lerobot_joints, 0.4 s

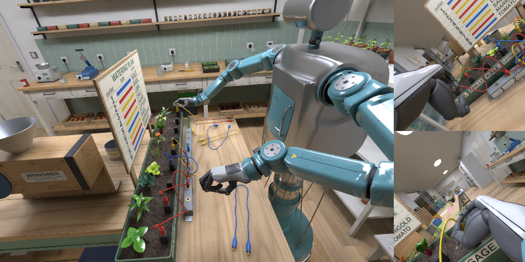R joints 65 54 -107 56 68 45 108, 607 -380 139, 51 86 -9, 86 -51 3, 0, tips 19 38 106, 19 52 108, 7 45 63. L joints 53 85 -74 134 9 -50 83, 446 331 173, 36 0 -93, -93 0 -36, 12, tips 17 -28 106, 18 -66 108, 7 -43 74. Torso joints 380. Base. Camera 479 717 652, 1 -84 -54, -100 3 -7
{"right_j1.pos": 64.6, "right_j2.pos": 54.5, "right_j3.pos": -106.9, "right_j4.pos": 56.2, "right_j5.pos": 67.9, "right_j6.pos": 45.1, "right_j7.pos": 107.7, "right_grip.pos": 0, "right_thumb_x.pos": 18.8, "right_thumb_y.pos": 38.1, "right_thumb_z.pos": 106.0, "right_index_x.pos": 19.0, "right_index_y.pos": 52.4, "right_index_z.pos": 108.4, "right_middle_x.pos": 6.6, "right_middle_y.pos": 45.0, "right_middle_z.pos": 62.5, "left_j1.pos": 52.8, "left_j2.pos": 84.5, "left_j3.pos": -73.6, "left_j4.pos": 134.1, "left_j5.pos": 9.0, "left_j6.pos": -49.7, "left_j7.pos": 82.6, "left_grip.pos": 12, "left_thumb_x.pos": 17.5, "left_thumb_y.pos": -27.9, "left_thumb_z.pos": 106.5, "left_index_x.pos": 17.8, "left_index_y.pos": -65.6, "left_index_z.pos": 108.0, "left_middle_x.pos": 6.6, "left_middle_y.pos": -43.3, "left_middle_z.pos": 73.8, "t1.pos": 380.2, "forward.pos": 0.0, "left.pos": 0.0, "turn_left.pos": 0.0}

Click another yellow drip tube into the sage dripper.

{"right_j1.pos": 65.4, "right_j2.pos": 55.8, "right_j3.pos": -107.0, "right_j4.pos": 57.9, "right_j5.pos": 67.2, "right_j6.pos": 43.3, "right_j7.pos": 107.6, "right_grip.pos": 0, "right_thumb_x.pos": 21.9, "right_thumb_y.pos": 62.9, "right_thumb_z.pos": 87.7, "right_index_x.pos": 25.3, "right_index_y.pos": 29.2, "right_index_z.pos": 88.0, "right_middle_x.pos": 6.6, "right_middle_y.pos": 45.0, "right_middle_z.pos": 62.4, "left_j1.pos": 52.9, "left_j2.pos": 84.5, "left_j3.pos": -73.5, "left_j4.pos": 134.3, "left_j5.pos": 9.2, "left_j6.pos": -49.9, "left_j7.pos": 82.4, "left_grip.pos": 12, "left_thumb_x.pos": 17.4, "left_thumb_y.pos": -28.6, "left_thumb_z.pos": 106.2, "left_index_x.pos": 17.9, "left_index_y.pos": -65.3, "left_index_z.pos": 107.8, "left_middle_x.pos": 6.6, "left_middle_y.pos": -43.3, "left_middle_z.pos": 74.3, "t1.pos": 379.3, "forward.pos": 0.1, "left.pos": 0.0, "turn_left.pos": 0.0}
